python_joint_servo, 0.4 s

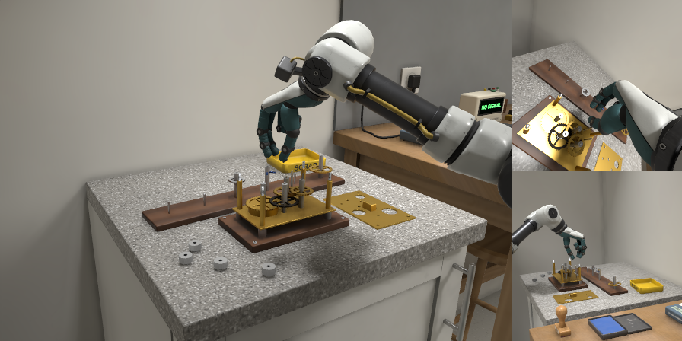R joints 19 23 98 8 -77 23, 537 -399 995, 9 -3 -100, 93 -35 10, 15, tips 15 32 124, 24 61 125, 6 62 125, -10 40 66, -21 39 60. Torso joints 440. Base. Camera 198 306 1227, 45 -83 -32, -88 -48 0
arm.servo_j([0.326, 0.409, 1.719, 0.142, -1.341, 0.393])
arm.gripper.move(0.015)
arm.move_thumb(0.015, 0.032, 0.124)
arm.move_index(0.024, 0.061, 0.125)
arm.move_middle(0.006, 0.062, 0.125)
arm.move_ring(-0.010, 0.040, 0.066)
arm.move_little(-0.021, 0.039, 0.060)
torso.move(0.440)
base.move(0.000, 0.000, 0.000)

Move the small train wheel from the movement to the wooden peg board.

arm.servo_j([0.134, 0.491, 1.955, 0.178, -1.395, 0.504])
arm.move_thumb(0.015, 0.031, 0.124)
arm.move_index(0.024, 0.062, 0.125)
arm.move_ring(-0.010, 0.040, 0.065)
